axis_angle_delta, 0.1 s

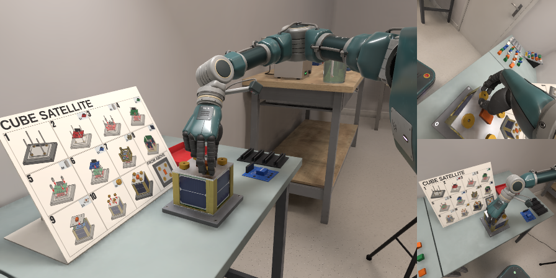R 460 -57 124, 0 0 -100, -1 100 0, 16, tips 18 31 124, 24 62 125, 6 63 124, -10 43 56, -22 42 51. Base. Camera 269 620 420, 26 -91 -31, -96 -27 -1

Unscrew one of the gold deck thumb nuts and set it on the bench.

position: 0.1 0.1 0.0; rotation: 0.00 0.00 1.00 27.0; gripper: 0.2; thumb: -0.2 1.3 -0.4; index: -0.2 -0.7 -0.2; middle: 0.0 -0.4 -0.2; ring: 0.0 0.0 0.0; little: 0.1 -0.1 0.1
base: 0.0 0.0 0.0
